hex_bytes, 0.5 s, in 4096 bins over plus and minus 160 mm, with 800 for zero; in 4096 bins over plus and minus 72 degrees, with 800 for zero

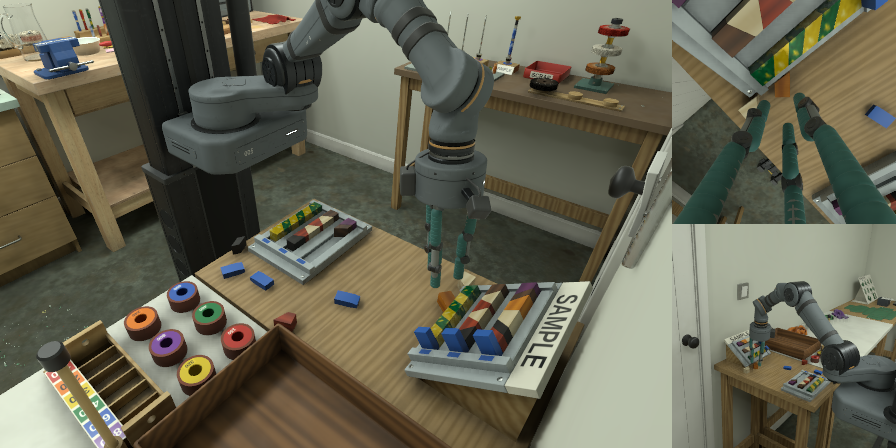R 170 475 510, 5 99 -14, -57 -9 -81, 38. Base. Camera 531, -1 59 80, 100 1 0

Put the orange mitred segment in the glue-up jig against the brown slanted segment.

7F28078747FF7FA807B4E800800800
